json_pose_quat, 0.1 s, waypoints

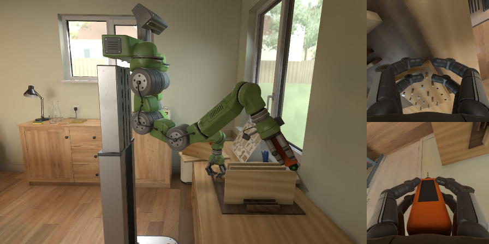R 582 -420 1106, 54 -19 -82, 34 94 0, 28, tips 18 -21 144, 18 23 145, -18 27 146, -18 -24 145. L 438 103 775, 2 4 -100, -87 49 0, 15, tips 19 16 130, 18 -15 131, -18 -15 130, -18 15 130. Base. Camera 235 -1094 1362, 0 98 -20, 100 0 1
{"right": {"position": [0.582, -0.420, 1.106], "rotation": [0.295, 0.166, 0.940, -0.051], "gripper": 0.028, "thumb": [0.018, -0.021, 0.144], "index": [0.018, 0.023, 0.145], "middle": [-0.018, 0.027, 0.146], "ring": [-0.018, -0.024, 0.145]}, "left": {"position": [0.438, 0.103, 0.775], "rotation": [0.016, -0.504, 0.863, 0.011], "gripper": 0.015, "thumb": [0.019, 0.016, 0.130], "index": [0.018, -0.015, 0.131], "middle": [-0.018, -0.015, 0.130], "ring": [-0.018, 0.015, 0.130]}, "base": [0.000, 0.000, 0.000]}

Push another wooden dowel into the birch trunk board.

{"right": {"position": [0.581, -0.420, 1.107], "gripper": 0.014, "thumb": [0.018, 0.014, 0.125], "index": [0.022, -0.027, 0.112], "middle": [-0.014, -0.025, 0.115], "ring": [-0.014, 0.025, 0.115]}, "left": {"rotation": [0.017, -0.503, 0.864, 0.011], "gripper": 0.004, "thumb": [0.019, 0.010, 0.130], "index": [0.018, -0.010, 0.131], "middle": [-0.018, -0.010, 0.130], "ring": [-0.018, 0.010, 0.130]}, "base": [0.000, -0.001, -0.001]}
